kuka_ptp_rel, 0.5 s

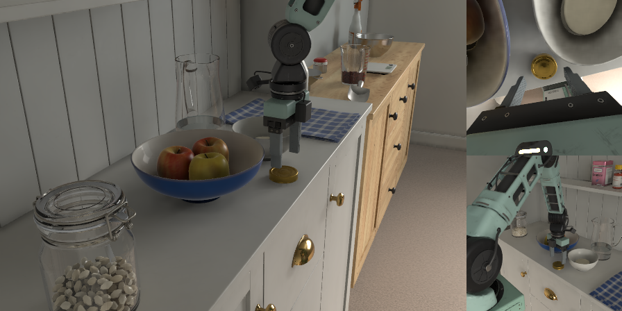R joints -18 50 5 102 -8 29 32, 696 71 53, 0 0 -100, -6 -100 0, 76. Torso joints 798. Camera 383 913 434, 42 -82 -39, -89 -45 -2

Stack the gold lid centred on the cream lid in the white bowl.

PTP_REL {A1 -0.15, A2 1.27, A3 -0.21, A4 -0.29, A5 -0.07, A6 -0.99, A7 0.07}
